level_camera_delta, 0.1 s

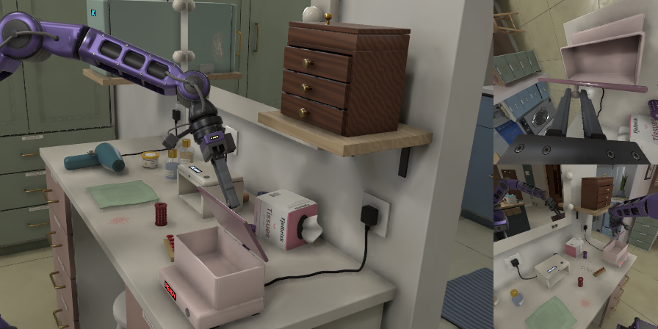R -13 386 936, 37 84 -41, -18 49 85, 18. Camera 594, 1 31 95, 100 -4 0

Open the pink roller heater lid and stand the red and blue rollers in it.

R521498510492488504494
